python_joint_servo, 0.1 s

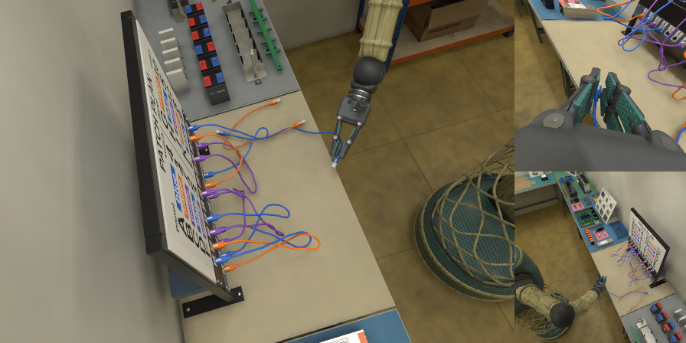R joints 148 55 -8 128 107 -24 -12, 649 -344 916, 69 53 -49, 61 -79 0, 12. Torso joints 631. Base. Camera 981 39 1757, -11 -46 -88, -89 43 -12
arm.servo_j([2.579, 0.955, -0.143, 2.227, 1.871, -0.421, -0.202])
arm.gripper.move(0.012)
torso.move(0.631)
base.move(0.000, 0.000, 0.000)

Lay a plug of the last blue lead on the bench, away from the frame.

arm.servo_j([2.526, 1.012, -0.096, 2.183, 1.645, -0.438, -0.060])
arm.gripper.move(0.000)
